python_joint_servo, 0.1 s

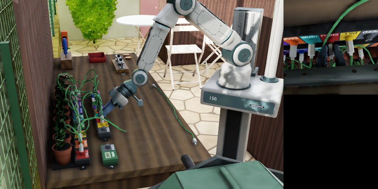R joints 46 46 4 108 20 -23 -15, 514 -459 62, 46 -58 -68, 78 62 0, 15. Torso joints 562. Base. Camera 1598 255 699, -83 -40 -39, -44 90 0
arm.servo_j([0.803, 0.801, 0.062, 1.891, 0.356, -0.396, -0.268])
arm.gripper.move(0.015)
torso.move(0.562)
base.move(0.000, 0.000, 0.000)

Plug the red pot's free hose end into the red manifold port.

arm.servo_j([0.798, 0.842, 0.055, 1.861, 0.362, -0.378, -0.271])
arm.gripper.move(0.000)
torso.move(0.561)
